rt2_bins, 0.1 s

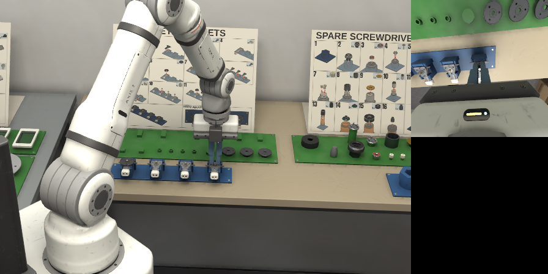R 548 94 50, 1 0 -100, 67 -74 1, 5. Base. Camera -545 -913 1024, 62 59 -52, 70 -71 2

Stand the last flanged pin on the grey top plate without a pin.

0 128 128 128 128 128 128 255 128 128 128
